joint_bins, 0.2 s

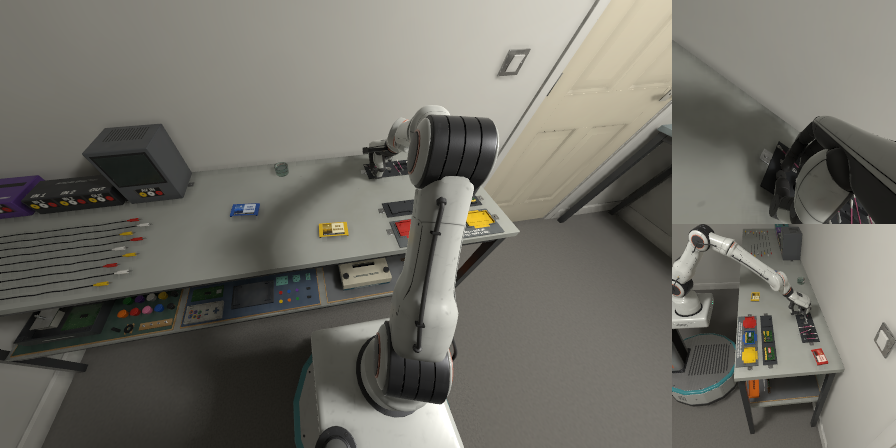R joints 17 31 90 20 27 -45, 767 -149 10, 3 0 -100, 100 -1 3, 2, tips 24 48 154, 26 82 157, 9 62 96, -14 57 86, -30 57 78. Torso joints 376. Base. Camera 17 143 636, 62 -10 -78, -16 -99 0

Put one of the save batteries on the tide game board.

128 128 128 127 128 128 0 128 128 128 128 128 128 128 128 126 128 128 126 128 129 126 128 128 128 128
